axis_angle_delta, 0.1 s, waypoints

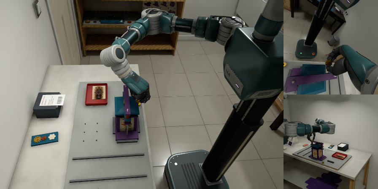R 458 -60 253, -1 0 -100, -86 51 1, 18, tips 14 30 124, 24 63 125, 6 63 125, -10 43 56, -22 42 51. Base. Camera 609 552 916, -18 -68 -71, -98 20 6

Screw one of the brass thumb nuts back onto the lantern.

position: 1.4 1.1 0.4; rotation: -0.02 -0.04 1.00 11.6; gripper: 0.3; thumb: 0.2 1.7 -0.5; index: -0.1 -0.8 -0.3; middle: 0.0 -0.7 -0.3; ring: 0.0 -0.1 0.0; little: 0.1 -0.1 0.1
base: 0.0 0.0 0.0
